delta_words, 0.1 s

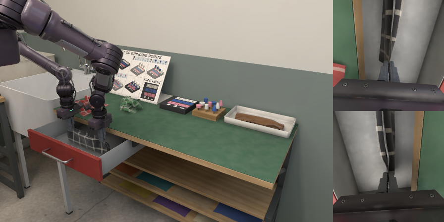R -293 624 1146, 3 100 4, 52 -5 85, 3. L -478 624 1261, 2 100 4, -53 4 -85, 3. Base. Camera 1404, 1 38 92, 100 -2 0

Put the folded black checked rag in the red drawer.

R left 7 down 11 near 11 tipnear 1 tipleft 1 close 3 L left 8 down 11 near 11 tipnear 1 tipleft 1 open 1 B500500500
